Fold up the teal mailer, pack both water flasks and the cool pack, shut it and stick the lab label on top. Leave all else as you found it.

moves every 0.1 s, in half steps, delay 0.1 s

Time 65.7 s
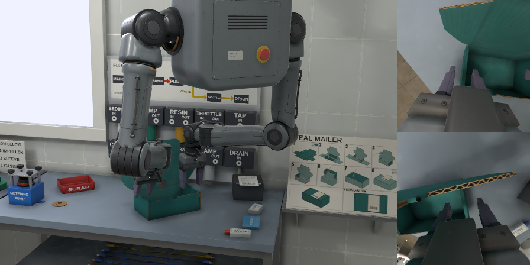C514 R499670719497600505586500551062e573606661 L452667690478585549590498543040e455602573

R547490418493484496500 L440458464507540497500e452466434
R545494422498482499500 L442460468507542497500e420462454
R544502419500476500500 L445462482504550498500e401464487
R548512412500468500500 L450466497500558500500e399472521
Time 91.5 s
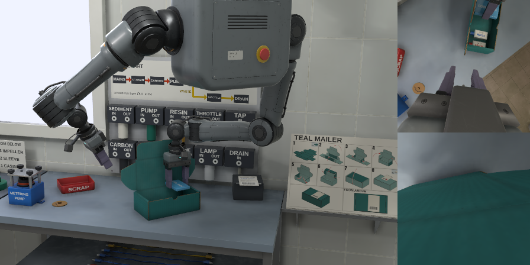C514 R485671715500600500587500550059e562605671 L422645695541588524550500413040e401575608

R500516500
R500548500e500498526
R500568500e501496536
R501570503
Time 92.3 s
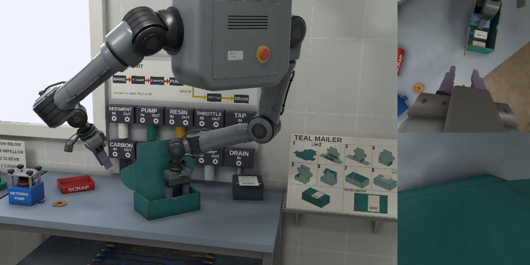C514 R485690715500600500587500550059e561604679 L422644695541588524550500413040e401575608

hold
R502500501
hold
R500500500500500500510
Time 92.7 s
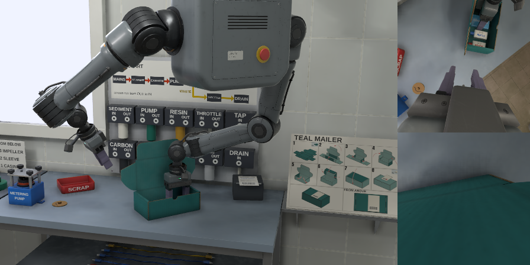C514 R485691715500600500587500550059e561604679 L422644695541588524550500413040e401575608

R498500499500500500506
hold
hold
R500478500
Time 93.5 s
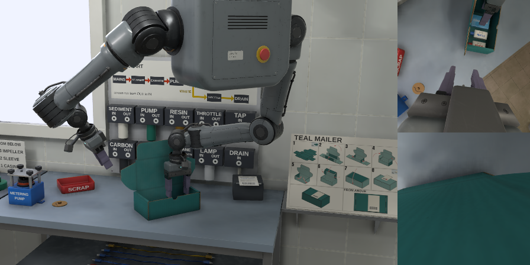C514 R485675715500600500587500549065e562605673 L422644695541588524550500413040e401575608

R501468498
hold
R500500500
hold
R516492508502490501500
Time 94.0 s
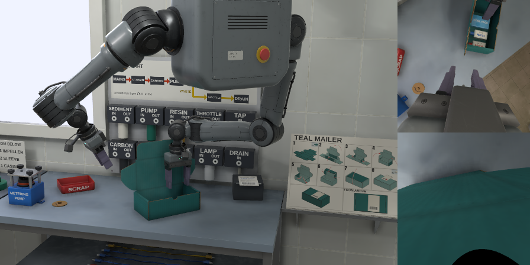C514 R486671714500600500587500550065e562605671 L422644696541588524550500413040e401575608

R544480521504474500500
R567474528507464500500
R571470533509460501500
R571470533511460502500
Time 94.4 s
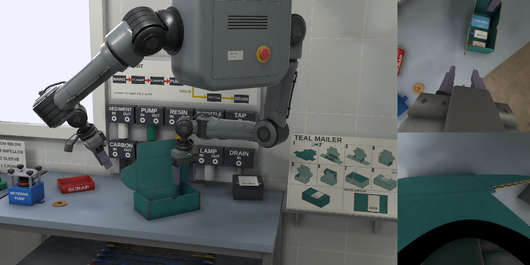C514 R496666719499600504575498566065e569606667 L422644696541588524550500413040e401575608

R570470532508460503500
R568470531508460503500
R568470531509460501500
R553478524507470500500
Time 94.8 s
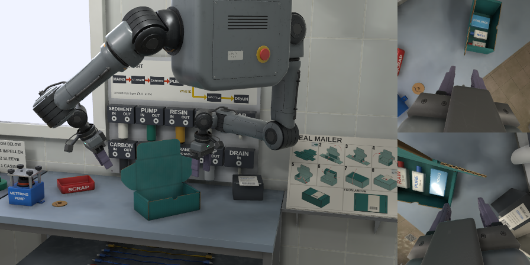C514 R511659726494599510551494586065e573606659 L422644695541588524550500413040e401575608

R526490512
hold
R497500501500500500500
hold
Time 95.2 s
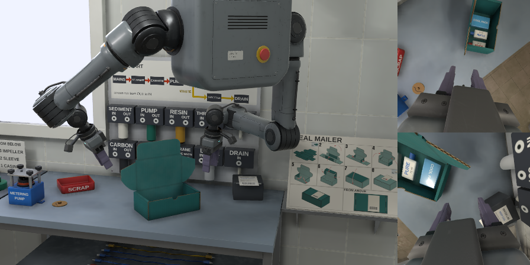C514 R516657729493599512543492590065e573606658 L422644695541588524550500413040e401575608

hold
hold
R498500503501498498500
R496496507502494497500
R494494513502490497500
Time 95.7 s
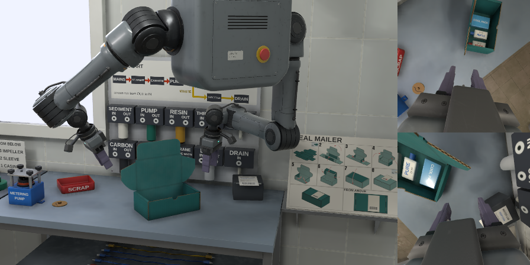C514 R516657729494599512541492591065e573606659 L422645695541588524550500413040e401575608

R490492515502488497500e494500510
R490490520502484494500e495500511
R489488521502480494500e496500514
R485486524502478494500e494500517
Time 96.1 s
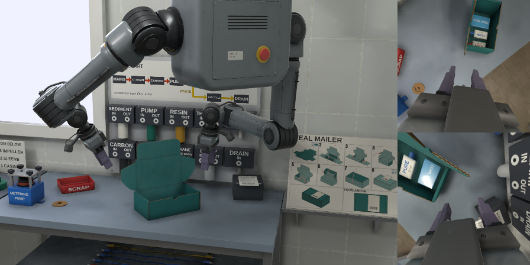C514 R514655733496599513531489594065e571606662 L422644695541588524550500413040e401575608

R485484524501474491500e494500520
R485484524501472491500e493498522
R487484520498470492500e493498522
R487482520498470492500e492498523
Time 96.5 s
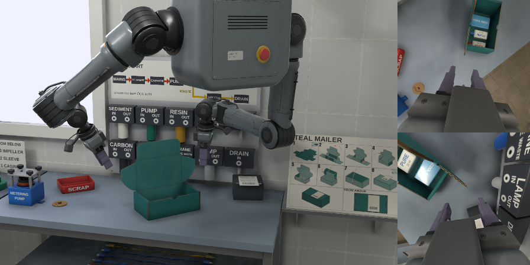C514 R511652738499599512511488599065e569606666 L422644695541588524550500413040e401575608

R488480516495468492500e492498523
R486480515494468494500e492498523
R487484509494468494500e492496523
R487484506493468496500e492496523
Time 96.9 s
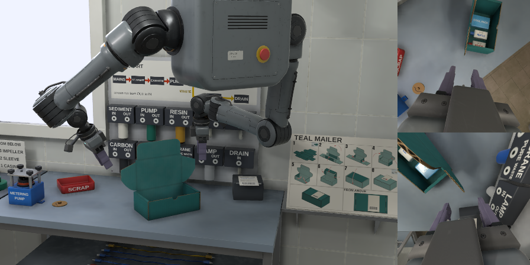C514 R508648741502600509487492599065e567605671 L422645696541588524550500413040e401575608

R488484504494470498500e493496522
R489484502494472498500e494498520
R490488501493474500500e493496519
R490488501494478501500e494496517
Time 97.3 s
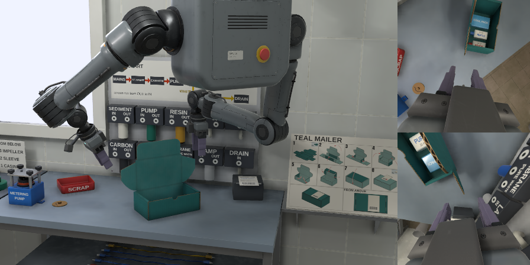C514 R505644742502600504465497594065e566605676 L422645695541588524550500413040e401575608

R491490499494480501500e496496514
R492492497496484502500e495498511
R494494498497488501500e497498508
R497496498497492501500
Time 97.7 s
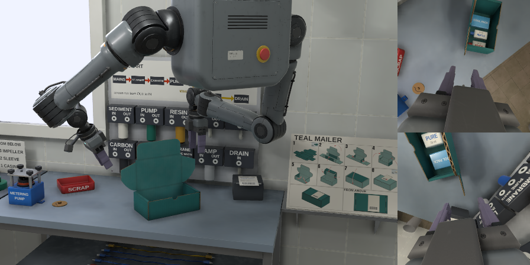C514 R503642742500600501452500588065e565604678 L422645696541588524550500413040e401575608

hold
hold
hold
R489524495503500499500 L533514519e499496516
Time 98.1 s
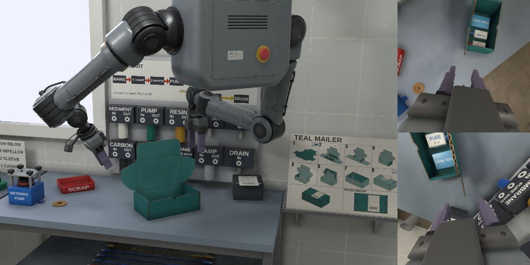C514 R503642742500600499450500587065e564604678 L422644695541588524550500413040e401575608

R479544489 L563528535e500494533
R485546490 L561536534e509504534
R495540497 L542536524
R498536499 L530538516
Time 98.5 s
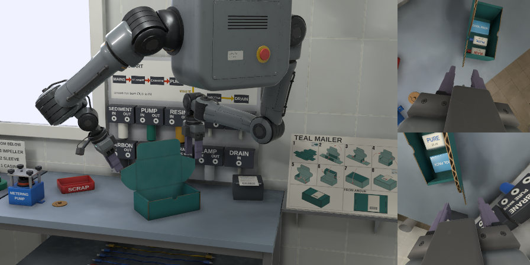C514 R500650740500600501450500587065e563604676 L433651702541588523550500413040e403576614

R500532500 L523536512
R499520502 L513522506
hold
hold
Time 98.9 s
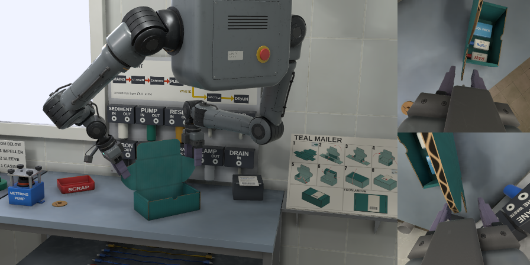C514 R500656740500600500450500587065e562605675 L437657704541588524550500413040e406578616

hold
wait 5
R500500500500500500460 L500498500500500500460
R500500500500500500460
R500500500500500500460 L499500502
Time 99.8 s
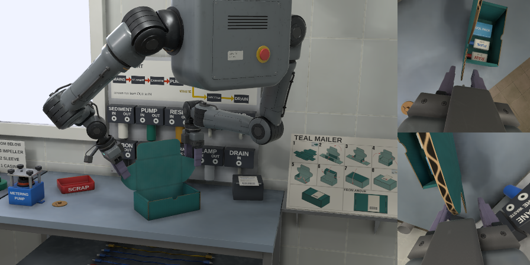C514 R500656740500600501450500587065e562605675 L437656704541588524550500413040e406578616

hold
L500500500
R500500500500500500460
R500500500500500500461
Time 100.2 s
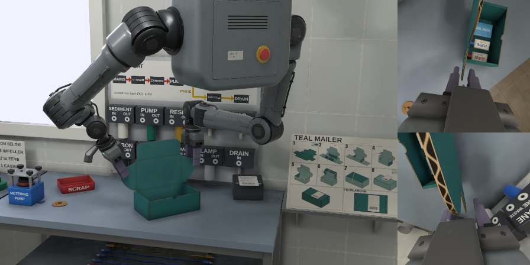C514 R500656740500600501450500587031e562605675 L437656704541588524550500413009e406578616

hold
hold
hold
R502500494500514500500 L505500496500486500500
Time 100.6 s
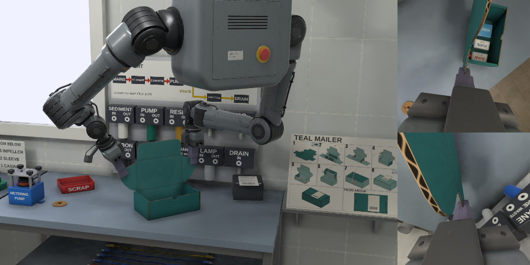C514 R500656740500600501450500587002e562605675 L437656704541588524550500413002e406578616

R505500484500540500500 L510500488500460500500
R507500474500556500500 L519500481500442500500
R506500471500562500500 L522500481500436500500
R501500472500564500500 L523500486500436500500
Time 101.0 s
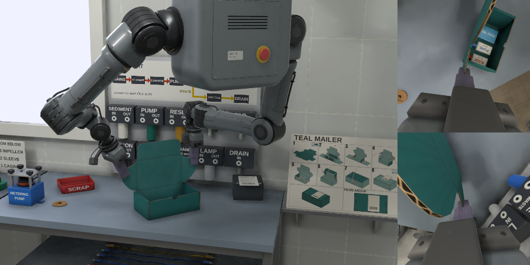C514 R501656737500600501479499598002e565605674 L439656701531588535574500433002e407582602

R498500473499564502500 L524502489500438500500
R497500472501564503500 L527502491500438500500
R494500472501564503500e510498506 L529502492500436500500
R491502473502562504500 L529502495504438500500
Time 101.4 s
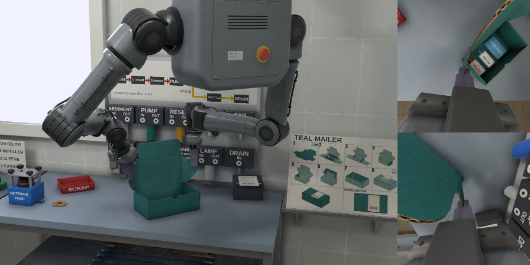C514 R501656731500600501527499596002e568605675 L444656698511588546597501475002e414588592

R488504474506562506500 L529504499506438502500
R489504472506560509500 L529506499509442501500e523514493
R490506475508552510500 L528506497511450502500e501502513
R488506478510546511500 L524508496513454501500e496502533
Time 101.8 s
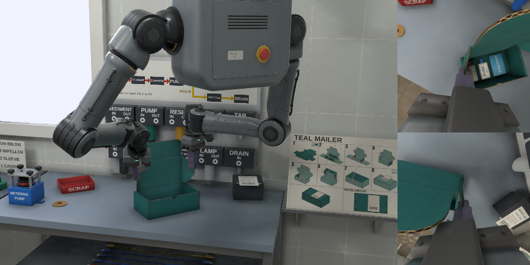C514 R499657725497600506566498575002e570605673 L450657698488585551598502520002e419591590

R492510479512538515500 L523510498517462503500
R496512481515530517500 L520514494520470506500
R496514481518526516500 L517514492522474507500
R500518481526520519500 L516520489527480510500
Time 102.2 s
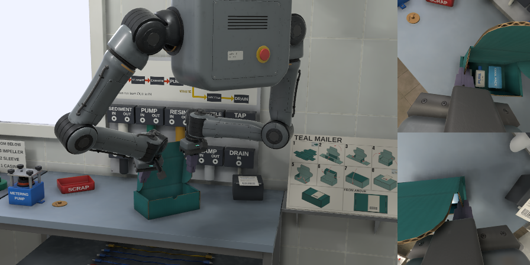C514 R497659721490598518584499554002e571606662 L454659697470576557589501546002e419592603

R508528479537510523500e519480339 L514530485537488516500
R514536478547504527500e549468351 L513538480546496524500e580542501
R515540481552502530500 L512542481550498529500e606552470
R511536486546500529500 L508538484547498527500e611546466
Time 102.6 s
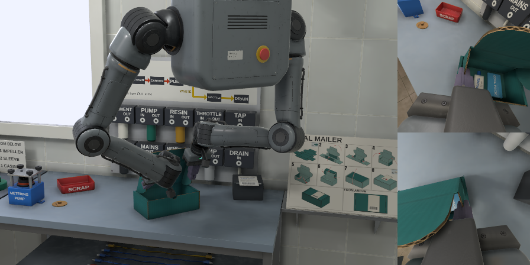C514 R499665717475585546588501547002e579601633 L457665694456550574585498552002e436600604

R505520492527498517500 L505522489527498517500e572524479
hold
R496498502501500503500
hold
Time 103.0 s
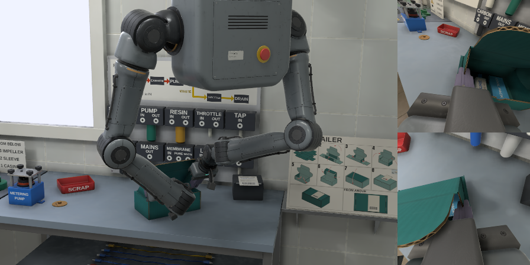C514 R500669715466573559588502548002e584600630 L458669692451533581585498552002e445603602

R500500500
R500500500500500500540
R500500500500500500540
R500500500502502501540
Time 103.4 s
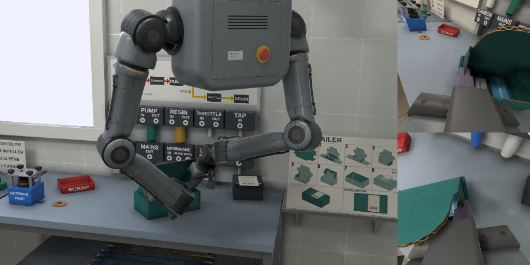C514 R500669715466573559588502548002e584600630 L458669692451533581585498552002e445603602

R500500500502502501540
R500498500500500500540
R499500497500500500528
hold
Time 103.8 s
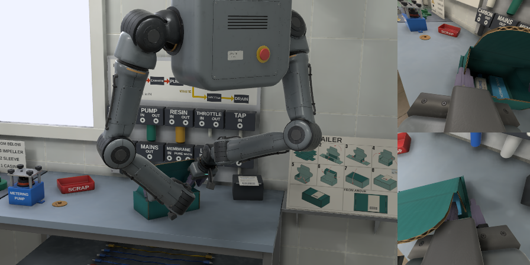C514 R500669715466573560588502548042e584600630 L458669692451533581585498553002e445603602

R500500500
R503496499
R511480486
R526464474
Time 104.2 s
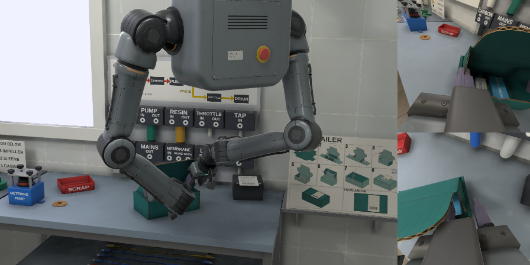C514 R501667714466573560588502548046e585599629 L458669692451533581585498553002e445603602

R547462482
R560466502499496497500
R560466521502486489500
R548462533503474481500
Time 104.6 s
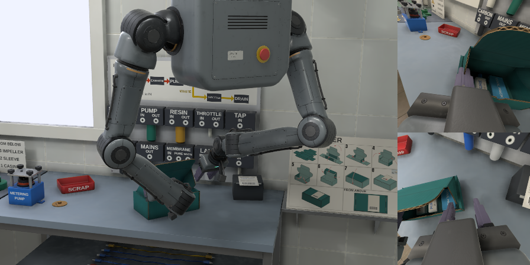C514 R512659713466574558585498552046e597595627 L458669692451533581585498553002e445603602

R520454529505462470500
R493448522505454463500
R482446517507450459500
R482446517507450459500
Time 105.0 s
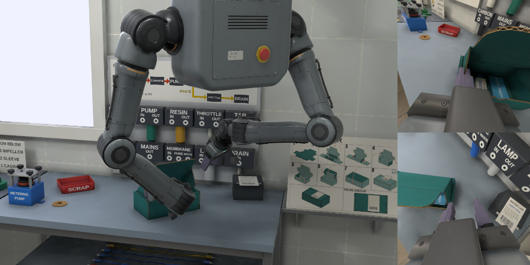C514 R513648719468580551561476576046e601598639 L458669692451533581585498553002e445603602

R481450514506450461500
R475456510505452463500
R461470499500454467500
R445486489497456472500
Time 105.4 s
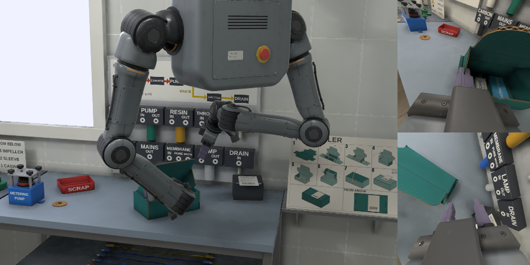C514 R507638720474587542521462590046e597602668 L458669692451533581585498553002e445603602

R436496481497454472500e454482651
R424502474496450469500e438486603
R413504469493446467500e412500549
R403504462491444469500e394512511
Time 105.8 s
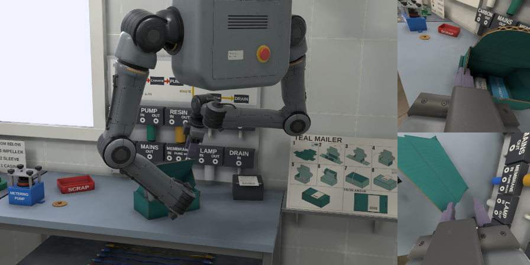C514 R491638715481593531477466591046e583600691 L458669692451533581585498553002e445603602

R423508461493454474500
R465516459497472486500
R497522463506488499500
R511524471516496508500
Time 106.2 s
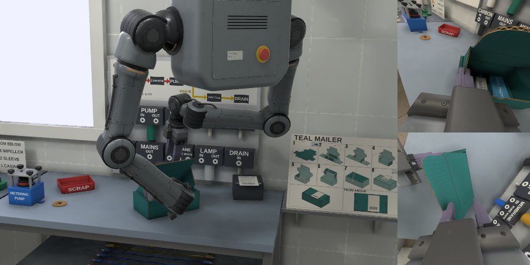C514 R481642707486596526452471583045e573601691 L458669692451533581585498553002e445603602

R511526479525498513500
R509532482529500518500
R506538490530500519500
R502542497529500518500
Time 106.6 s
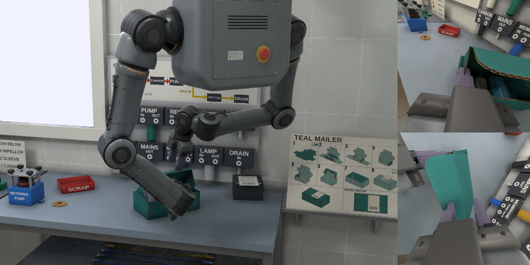C514 R483648703475586545456449574045e575593706 L458669692451532581585498553002e445603602

R500534504524500515500
R500516504514500509500
R501506503
hold
